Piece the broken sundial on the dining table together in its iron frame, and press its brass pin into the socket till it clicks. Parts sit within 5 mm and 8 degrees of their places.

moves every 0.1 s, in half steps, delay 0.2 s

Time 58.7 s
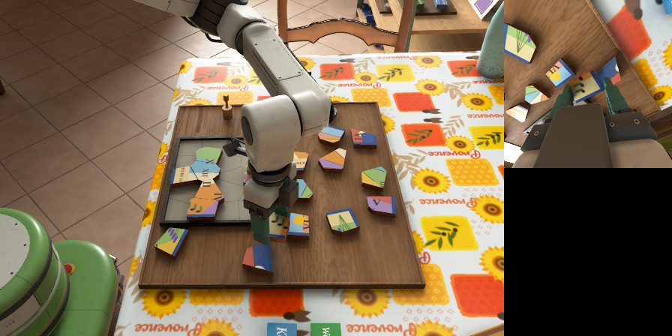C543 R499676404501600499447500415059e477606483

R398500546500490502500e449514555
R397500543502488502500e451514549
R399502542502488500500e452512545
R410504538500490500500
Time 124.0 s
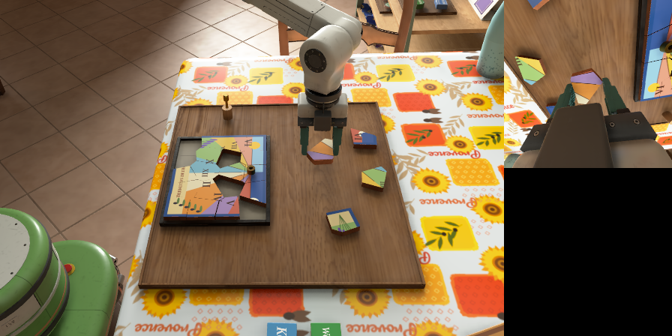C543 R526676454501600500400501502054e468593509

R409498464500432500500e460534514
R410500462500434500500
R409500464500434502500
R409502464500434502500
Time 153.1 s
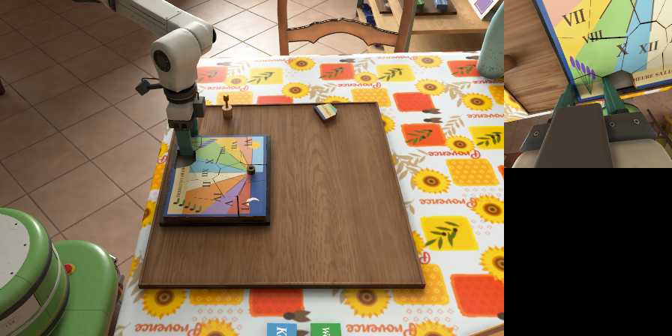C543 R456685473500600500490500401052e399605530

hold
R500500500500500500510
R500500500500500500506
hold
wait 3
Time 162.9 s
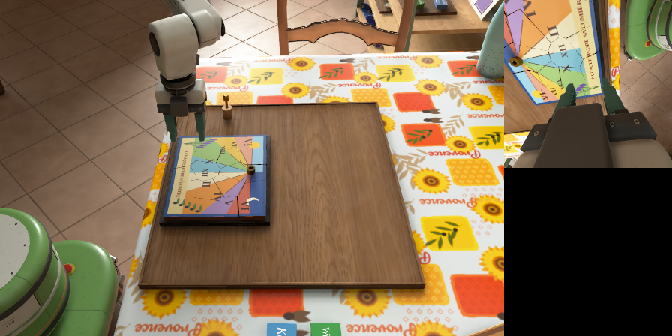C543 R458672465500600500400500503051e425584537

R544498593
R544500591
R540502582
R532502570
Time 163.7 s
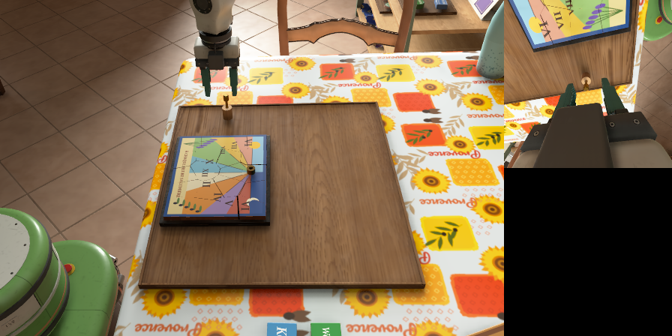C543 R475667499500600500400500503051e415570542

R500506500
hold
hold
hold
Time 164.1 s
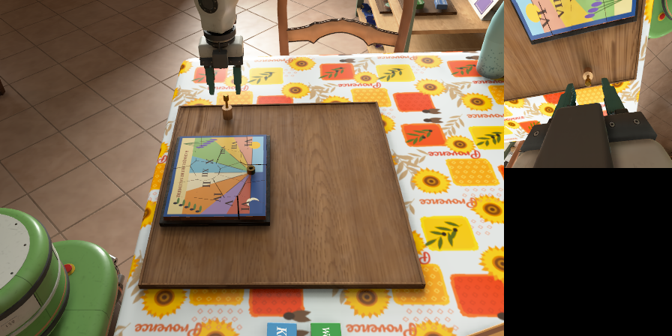C543 R477669503500600500400500503051e415571541

R500514500500500500477
R500528500
R500532500
R500526500
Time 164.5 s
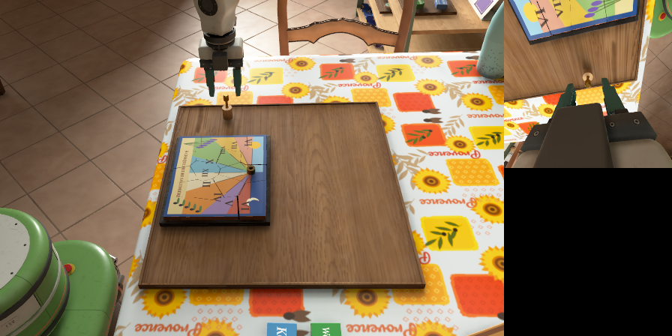C543 R477671503500600500400500503051e415571541

R500514500
hold
R500500500
hold
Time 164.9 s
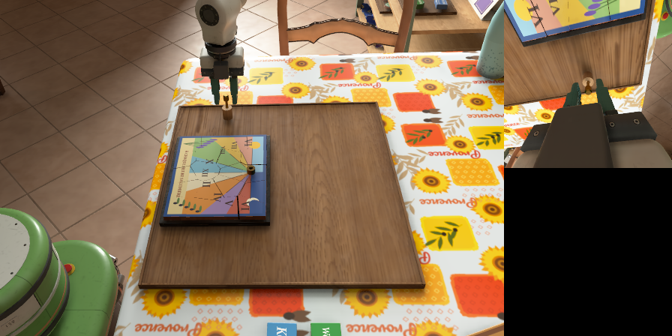C543 R477676503500600500400500503028e416575541

hold
hold
R498500500500500500472
hold
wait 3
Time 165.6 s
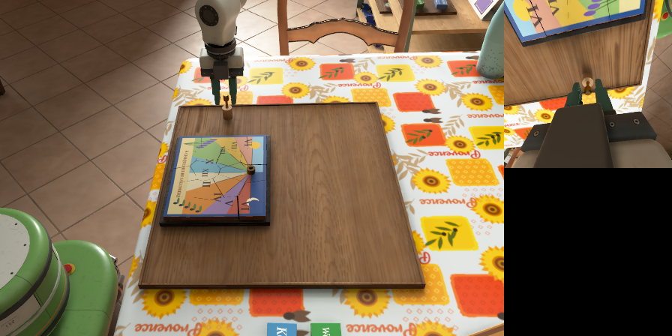C543 R477676503500600500400500503028e416575541

hold
hold
R500498500
R500490500
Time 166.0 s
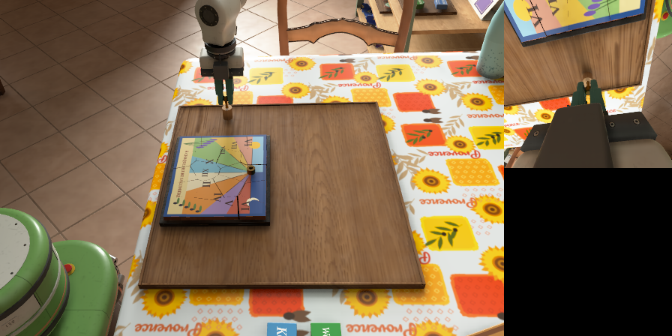C543 R477676503500600500400500503012e416576541

R500476500
R500460500
R500446500
R505450487e499476504
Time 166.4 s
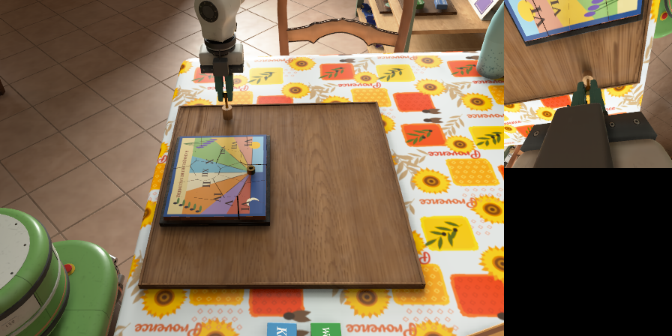C543 R477674503500600500400500503011e416574541

R511464459e507514497
R519480430
R526490405
R531496392
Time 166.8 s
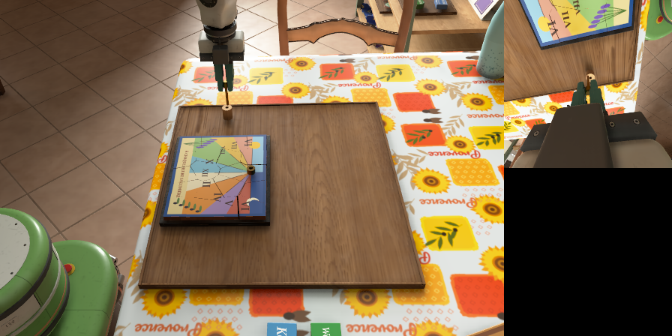C543 R478664497500600500400500503011e415571541

R531498386
R532500388
R532500388
R529502394e592528452
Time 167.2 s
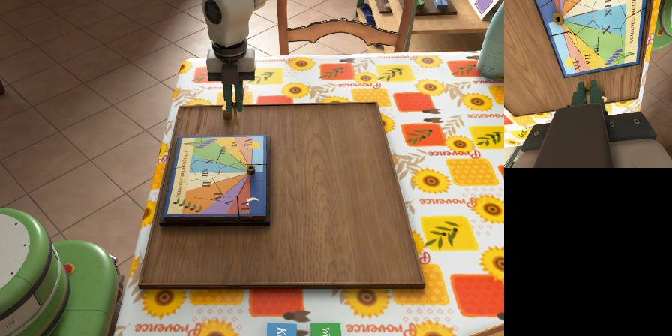C543 R484663474500600500400500503011e432578537

R524504407
R519506428
R515510450
R509512469
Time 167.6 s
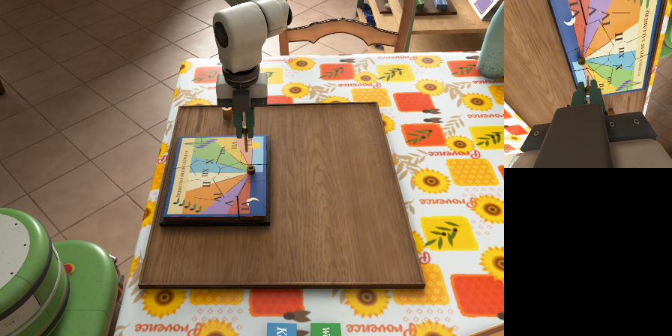C543 R490664453500600500400500503011e452585526

R503514486
R500510498
hold
hold
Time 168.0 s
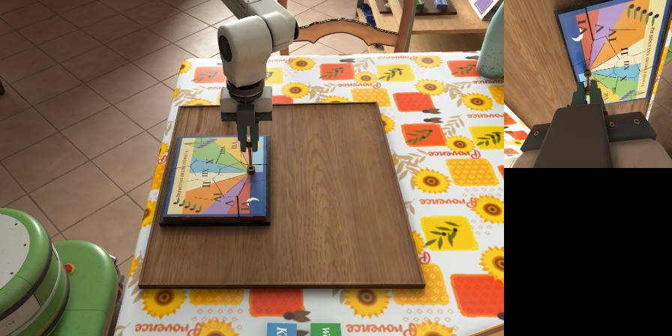C543 R491666447500600500400500503011e458588520

hold
R500506500
R500510500
R500514500
R500512500
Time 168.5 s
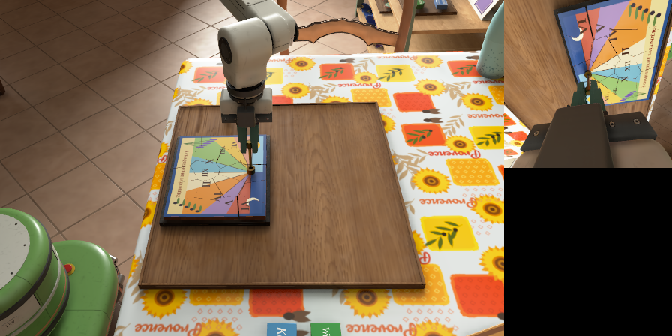C543 R491668448500600500400500503011e457589520

R500508500
hold
hold
R500508500
R500514500
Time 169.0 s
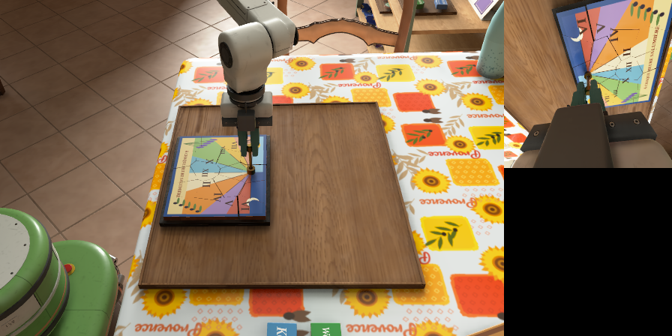C543 R491669448500600500400500503011e457590520

R500518500
R500518500
R500520500
R500518500
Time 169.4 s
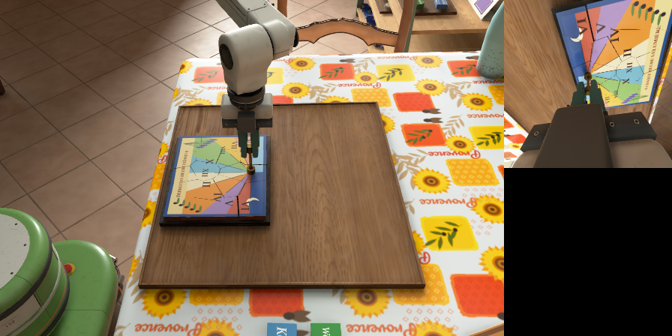C543 R491670448500600500400500503011e457591520

hold
hold
hold
R500510502
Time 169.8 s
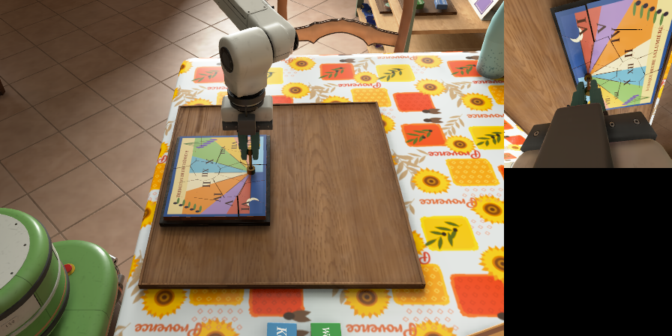C543 R492671447500600500400500503011e457591519

R500506502
R500500502
R500496502
hold
hold
R500496500500500500529
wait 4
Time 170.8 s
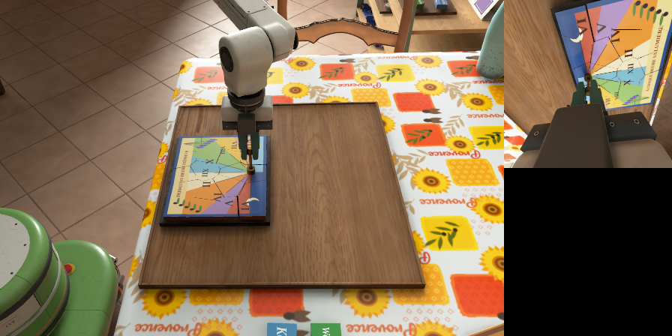C543 R492671447500600500400500503011e457591520

hold
hold
hold
R498490500
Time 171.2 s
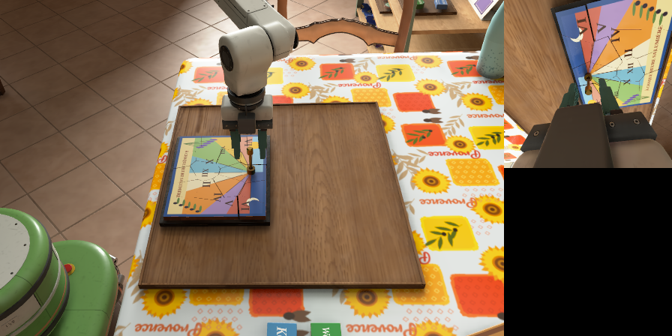C543 R492671448500600500400500503040e457591520

R498474500
R500456502
R500444502
R496432499e508460510
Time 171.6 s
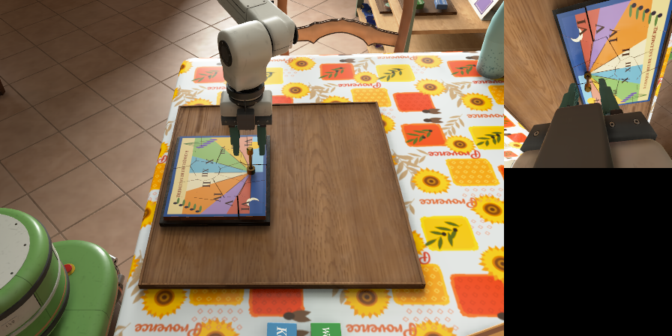C543 R491667448500600500400500503040e457590520

R490422500e508452512
R478426499
R463446500
R459470499
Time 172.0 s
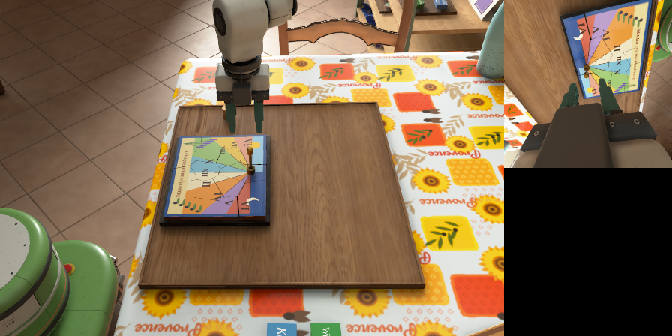C543 R490654448500600500400500503040e458582523

R463488500
R473498500
hold
hold
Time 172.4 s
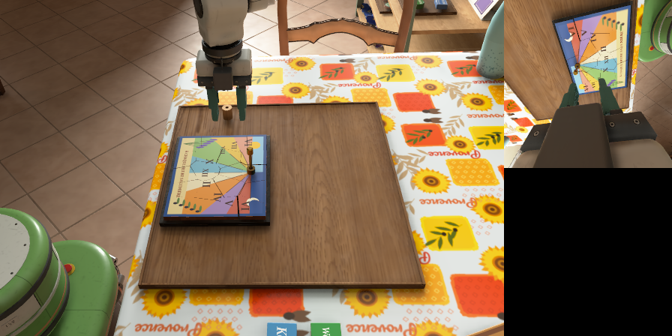C543 R482646448500600500400500503040e456578525

hold
hold
hold
hold
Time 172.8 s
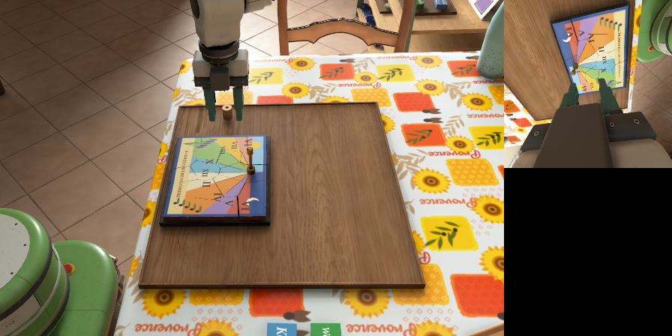C543 R481647448500600500400500503040e455578526

hold
hold
hold
hold
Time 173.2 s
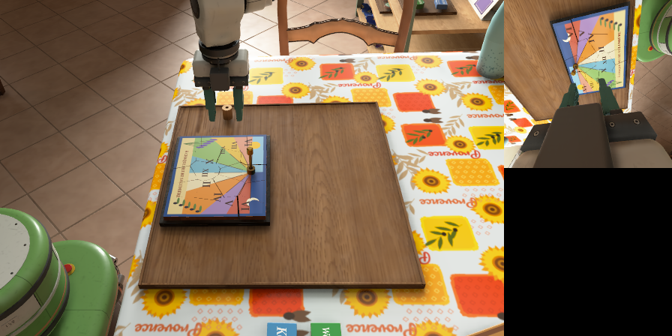C543 R481647448500600500400500503040e455578526

done
